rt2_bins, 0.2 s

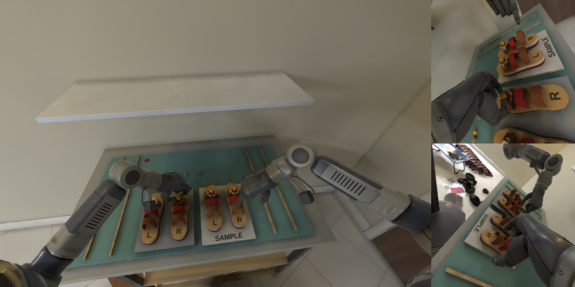R 400 -100 139, 0 0 -100, -17 99 0, 43, tips 15 7 125, 15 87 125, 7 43 74, -10 40 66, -22 39 59. L 432 161 87, 0 1 -100, -55 84 1, 3, tips 18 -34 105, 18 -60 107, 7 -44 71, -10 -40 63, -21 -39 57. Base. Camera 116 5 669, 73 4 -68, 5 -100 0

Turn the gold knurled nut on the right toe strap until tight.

0 128 128 128 128 128 128 142 128 128 128 128 128 128 128 128 128 128 128 128 128 128 128 128 127 129 127 128 43 255 127 127 128 128 129 128 128 128 127 128 128 127 128 127 127 128 128 128
